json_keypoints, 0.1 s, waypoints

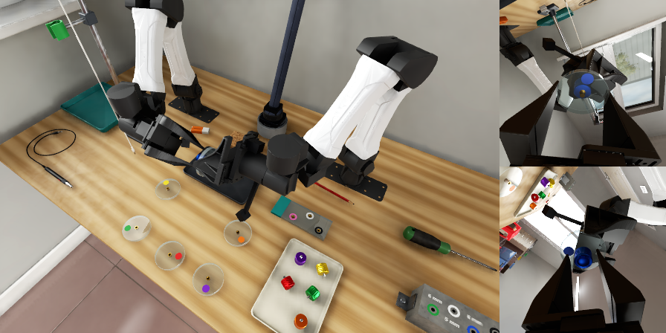R 339 -6 172, 0 100 0, -85 0 52, 40. L 342 18 173, 0 -100 -1, 85 -1 53, 69. Camera 618 311 634, -53 -35 -77, -54 84 -1
{"right": {"points": [339.0, -125.9, 171.8, 364.8, -5.9, 156.6, 313.7, -5.9, 187.9]}, "left": {"points": [342.1, 138.2, 173.9, 379.2, 17.9, 196.7, 303.9, 18.5, 149.7]}}

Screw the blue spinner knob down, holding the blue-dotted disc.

{"right": {"points": [341.4, -125.8, 170.9, 371.4, -5.9, 174.7, 311.9, -5.7, 167.6]}, "left": {"points": [340.5, 137.3, 172.4, 379.3, 17.2, 167.1, 300.7, 17.4, 175.6]}}
